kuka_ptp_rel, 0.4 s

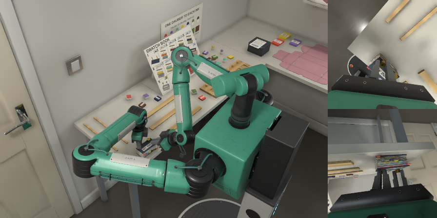R joints 109 -5 -131 131 -146 87 -36, 453 29 854, 81 13 -57, -16 99 0, 4. L joints 95 32 -104 114 -90 78 112, 497 91 855, 0 0 -100, 51 -86 0, 16. Torso joints 557. Base. Camera -232 839 2055, 45 -58 -68, -79 -61 0

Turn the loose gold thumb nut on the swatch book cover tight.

R: PTP_REL {A1 -0.14, A2 -0.06, A3 -0.12, A4 -0.09, A5 -0.12, A6 0.01, A7 0.06}
R: GRIP(7.1)
L: PTP_REL {A1 -0.33, A2 0.17, A3 0.17, A4 0.06, A5 -0.33, A6 -0.17, A7 -47.79}
L: GRIP(10.2)
SET_torso({t1 1.1})
